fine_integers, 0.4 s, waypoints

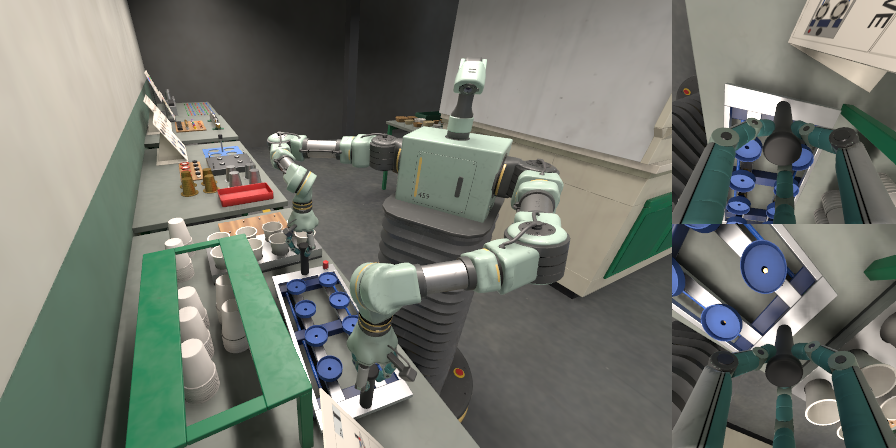R 329 -338 133, 0 0 -100, -35 -94 0, 22, tips 0 -18 146, 17 8 146, -17 10 147. L 602 53 130, 0 0 -100, 99 15 0, 22, tips 0 18 146, 17 -10 146, -18 -9 146. Base. Camera 972 207 708, -73 -48 -49, -56 83 2
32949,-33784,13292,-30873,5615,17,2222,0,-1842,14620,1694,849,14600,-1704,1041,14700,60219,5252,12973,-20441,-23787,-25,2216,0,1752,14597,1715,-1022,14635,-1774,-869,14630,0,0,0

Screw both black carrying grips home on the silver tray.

32880,-33683,13336,-24116,20053,-17,731,0,-827,14135,210,456,13913,-298,-261,13801,60183,5298,13041,-28959,-12059,-40,741,0,465,14004,118,208,13732,27,-163,13727,-6,2,0
